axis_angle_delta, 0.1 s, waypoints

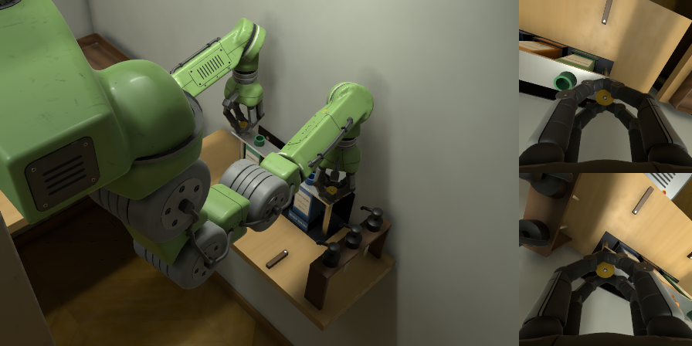R 597 -120 158, 0 0 -100, -56 83 0, 0, tips 19 -6 146, 18 2 144, -18 5 146, -18 -4 145. L 598 180 157, 0 0 -100, -29 96 0, 0, tips 19 1 144, 18 -5 145, -18 -2 143, -18 4 145. Base. Camera -161 -617 1089, 51 49 -71, 73 -69 5

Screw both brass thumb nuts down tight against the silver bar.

right position: 0.0 -0.1 0.1; rotation: 0.00 0.00 -1.00 28.5; gripper: 0.1; thumb: -0.1 3.1 -2.1; index: 0.0 -3.8 -3.2; middle: 0.0 -4.3 -3.6; ring: 0.0 4.0 -3.3
left position: -0.1 0.0 -0.1; rotation: 0.00 0.00 -1.00 30.0; thumb: -0.1 -2.7 -1.9; index: 0.0 4.1 -3.4; middle: 0.0 3.7 -3.1; ring: 0.0 -4.0 -3.3
base: 0.0 0.0 0.0
